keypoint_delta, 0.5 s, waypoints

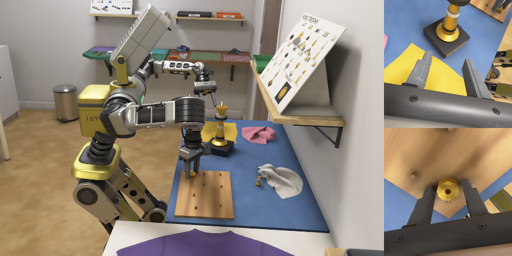R 17 727 1196, 0 100 0, -62 0 -78, 43. L 98 577 1585, 23 64 -73, -95 0 -30, 47. Base. Camera 751, 1 41 91, 100 -2 0

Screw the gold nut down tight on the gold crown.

R500502500495500495504500506 L500500500 B500500500
